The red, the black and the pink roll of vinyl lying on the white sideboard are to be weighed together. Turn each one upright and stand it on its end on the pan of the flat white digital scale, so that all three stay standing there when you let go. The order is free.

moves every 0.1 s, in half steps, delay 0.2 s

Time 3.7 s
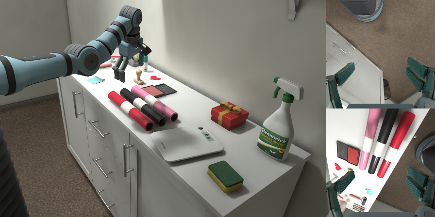C530 R474598491498597523442517421120e446565431 L316616514500600500401500515120e307577458

R492496485480532495500
R495496488487520496500
R496496494493510496500
R499498497
hold
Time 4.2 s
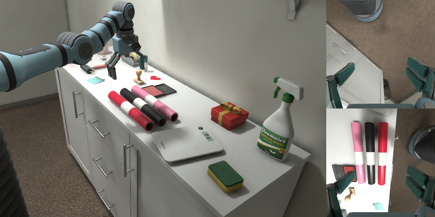C530 R471597487505600505420507440120e440558435 L316616514500600500401500515120e307577458

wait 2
R500506500e500506500 L500504500e500506500
R500518500e500518500 L498518499e500520500
R500532500e500534500 L500534500e500536500
R500544500e500546500 L500546500e500544500
R500556500e500556500 L500556500e501550498
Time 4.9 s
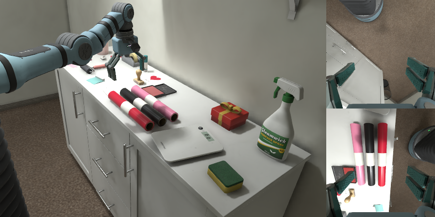C530 R471599487505600504420507440120e440560435 L316618514500600500401500515120e307579458

R500550500e500550500 L500548500e500546500
R500546500e500548500 L500546500e500546500
R498542499e500544500 L500542500e500544500
R498542499e500544500 L500542500e500544500
R500540500e500542500 L500540500e500542500
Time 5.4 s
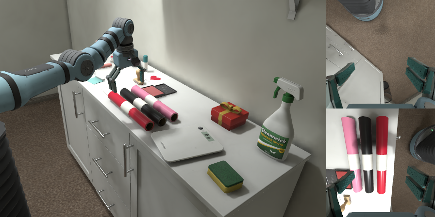C530 R471611487505600504420507440120e440572435 L316631514500600500401500515120e307591457

R501536498e500536500 L500536500e500540500
R501522498e499524502 L500522500e499530502
R500508500
L499500497
hold
